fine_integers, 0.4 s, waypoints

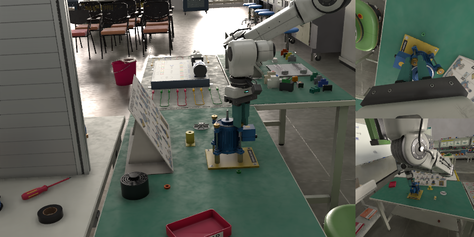R 662 183 887, 0 0 -100, 85 53 0, 19. Base. Camera 866 1382 1369, 0 -93 -36, -100 2 -5
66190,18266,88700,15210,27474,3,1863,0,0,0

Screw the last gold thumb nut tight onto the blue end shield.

66255,18332,88686,15150,27505,98,3363,2,-2,1
